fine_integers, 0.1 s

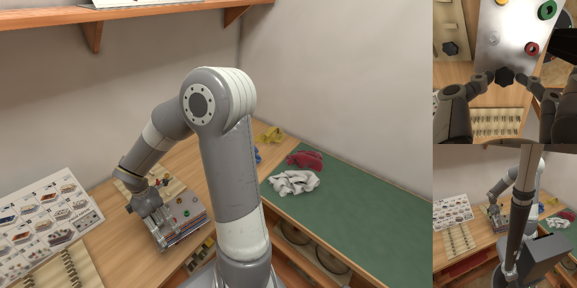R 441 111 1014, -5 -1 -100, -98 -20 5, 40, tips 0 -33 176, 30 122 160, 0 31 178, -30 125 157. Base. Head -35 41. Camera 9 109 1719, 62 -43 -66, -57 -82 0
44147,11086,101366,24042,-19593,-538,4013,0,-3269,17594,3034,12156,15984,0,3075,17791,-3034,12452,15720,0,0,0,-6044,7200

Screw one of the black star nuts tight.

44130,11098,101381,24022,-19619,-535,1909,0,-2369,17394,3034,12156,15884,0,1675,17491,-3034,12152,15919,3,1,0,-6034,7202
